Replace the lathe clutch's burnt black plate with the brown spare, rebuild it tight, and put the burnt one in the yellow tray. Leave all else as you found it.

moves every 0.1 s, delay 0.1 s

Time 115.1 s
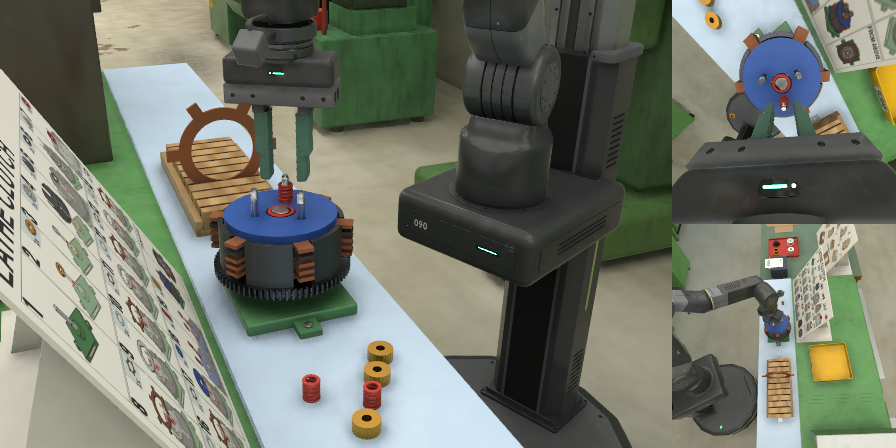C525 R489574430500600500401500517028e547470487

R501511501
R501504501
hold
hold
hold
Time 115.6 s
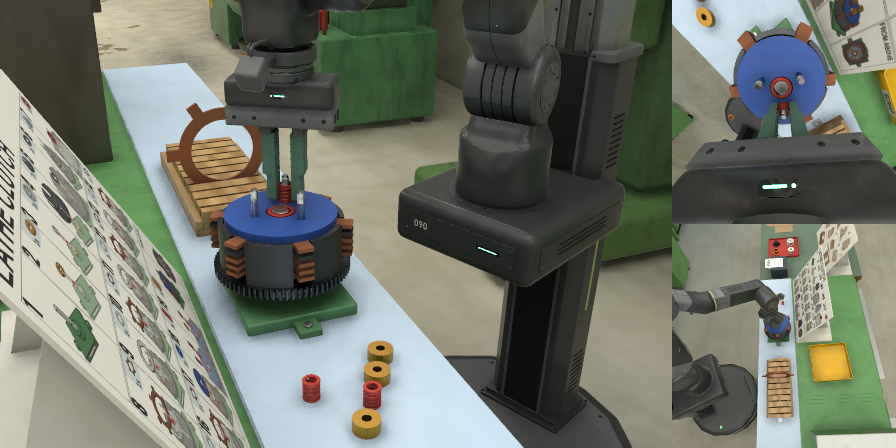C525 R489578430500600500401500517015e545471485

hold
R500499501500500500495
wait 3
R501487501
R501476500
R502472497
R503476491
R507485473
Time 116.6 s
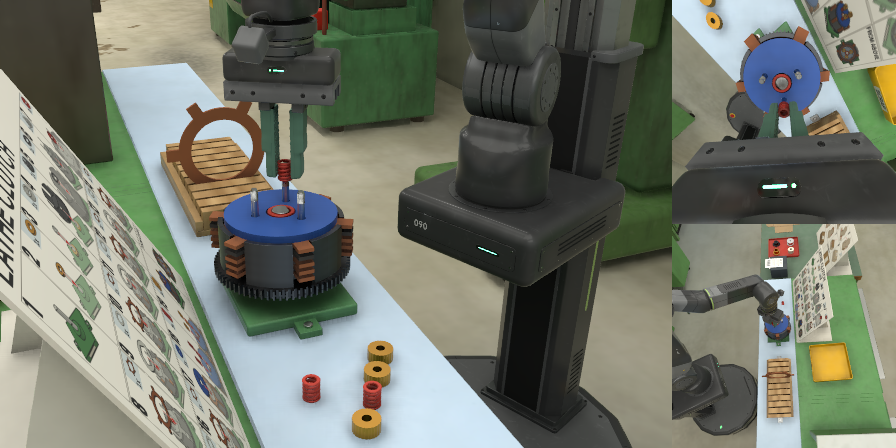C525 R489571429500600500401500517015e547470488

R511495454
R513502441
R514507437
R514518443
R512531453
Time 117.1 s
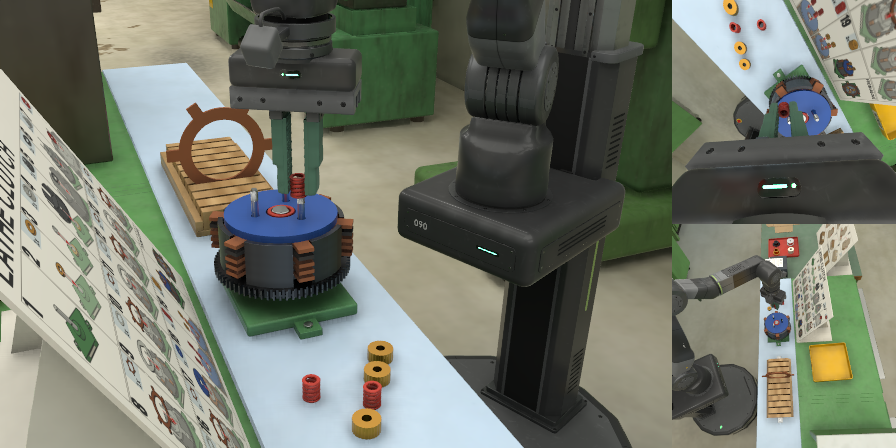C525 R494568405500600501401500517015e546476473

R508546465
R506557475
R503556487
R501547495
R500533501
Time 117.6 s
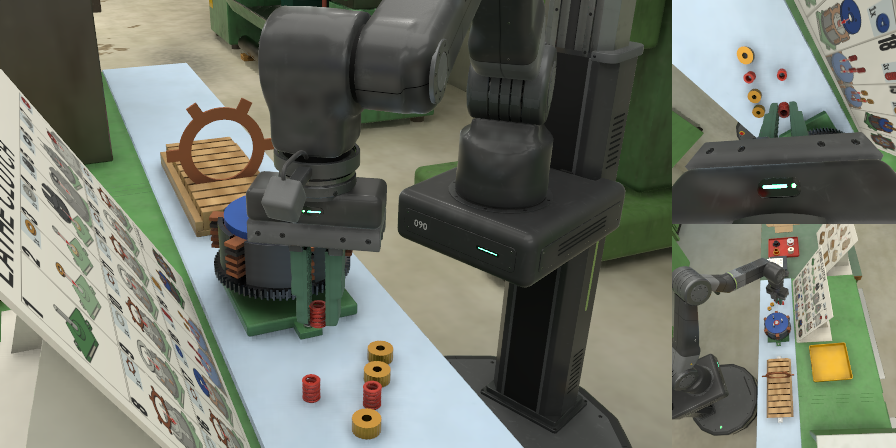C525 R499593386500600501401500517015e543489454

R500521501499500500513
R500510502
R500503502
hold
R500499501
